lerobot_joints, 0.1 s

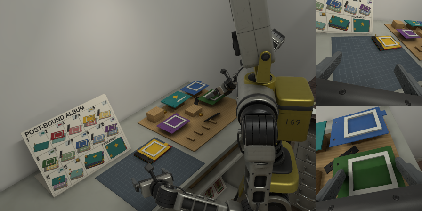R joints 75 113 -133 98 -53 -20 -28, 228 -648 52, 65 -41 -65, -53 -85 0, 105. L joints -5 9 11 113 -110 76 -61, 425 147 126, 50 -78 -37, -84 -54 0, 110. Torso joints 466. Base. Camera 134 1005 973, 22 -83 -51, -97 -21 -8
{"right_j1.pos": 75.5, "right_j2.pos": 112.8, "right_j3.pos": -133.3, "right_j4.pos": 98.2, "right_j5.pos": -52.6, "right_j6.pos": -19.7, "right_j7.pos": -27.5, "right_grip.pos": 95, "left_j1.pos": -4.5, "left_j2.pos": 8.6, "left_j3.pos": 11.4, "left_j4.pos": 113.5, "left_j5.pos": -110.2, "left_j6.pos": 76.0, "left_j7.pos": -60.9, "left_grip.pos": 100, "t1.pos": 466.2, "forward.pos": 0.0, "left.pos": 0.0, "turn_left.pos": 0.0}

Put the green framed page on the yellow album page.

{"right_j1.pos": 75.6, "right_j2.pos": 112.6, "right_j3.pos": -133.6, "right_j4.pos": 98.0, "right_j5.pos": -52.6, "right_j6.pos": -19.9, "right_j7.pos": -27.3, "right_grip.pos": 95, "left_j1.pos": -4.5, "left_j2.pos": 8.6, "left_j3.pos": 11.4, "left_j4.pos": 113.4, "left_j5.pos": -110.2, "left_j6.pos": 76.0, "left_j7.pos": -60.9, "left_grip.pos": 100, "t1.pos": 466.2, "forward.pos": 0.1, "left.pos": 0.0, "turn_left.pos": 0.0}
